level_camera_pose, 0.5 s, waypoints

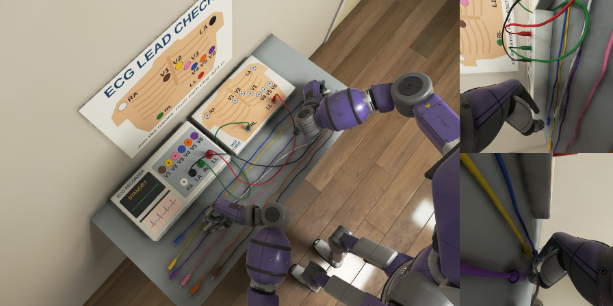R 332 1042 542, 74 57 36, -39 -8 92, 5, tips 14 32 124, 15 62 126, 6 43 74, -10 40 66. L -70 995 70, -64 57 -51, 67 8 -74, 6, tips 15 -32 124, 15 -62 126, 7 -44 74, -10 -40 66. Base. Camera 1054, -1 96 29, 100 1 0
R583760386574557536461492592005t500500500i500500500m500500500r500500500 L482749267436557449567508426006t500500500i500500500m500500500r500500500 B500500500

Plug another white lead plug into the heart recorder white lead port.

R583761386574557536461492592000t501505500i501495500 L482749267436557448567508426006m500500499
